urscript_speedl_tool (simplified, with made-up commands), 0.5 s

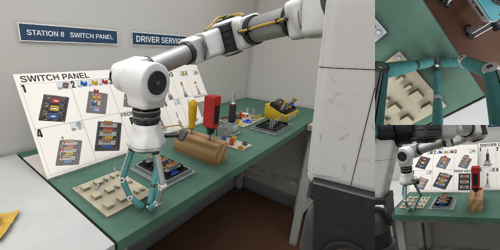R -82 361 518, 0 100 0, -28 0 -96, 14, tips 0 -14 200, 11 7 199, -12 7 199. Camera 377, 1 30 95, 100 -4 0

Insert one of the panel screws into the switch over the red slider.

speedl(in_tool([0.000, 0.000, 0.008, 0.00, 0.00, 0.00]), a=5)
rq_move(243)
set_thumb([0.000, 0.011, -0.001])
set_index([-0.008, -0.005, 0.000])
set_middle([0.008, -0.005, -0.001])
